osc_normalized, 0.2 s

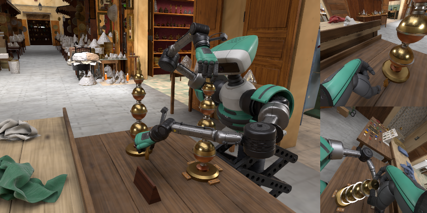R 385 119 405, 0 -1 -100, 24 97 -1, 13, tips 16 27 106, 17 66 107, 6 45 62, -10 43 56, -22 42 51. L 586 -48 88, -29 -49 -82, -86 50 1, 21, tips 15 -21 125, 15 -72 125, 6 -43 74, -10 -40 66, -21 -39 60. Base. Camera 950 877 578, -41 -87 -29, -91 42 2

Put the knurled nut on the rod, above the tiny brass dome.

[0.000, -0.007, -0.002, 0.000, 0.006, -0.619, 1.00, 0.000, 0.000, 0.000, 0.000, 0.000, 0.000, 0.000, 0.000, 0.000, 0.000, 0.000, 0.000, 0.000, 0.000, 0.000, 0.000, 0.000, 0.000, 0.000, 0.000, 0.000, 0.56, 0.000, 0.000, 0.000, 0.000, 0.000, 0.000, 0.000, 0.000, 0.000, 0.000, 0.000, 0.000, 0.000, 0.000, 0.000, 0.000, 0.000, 0.000]
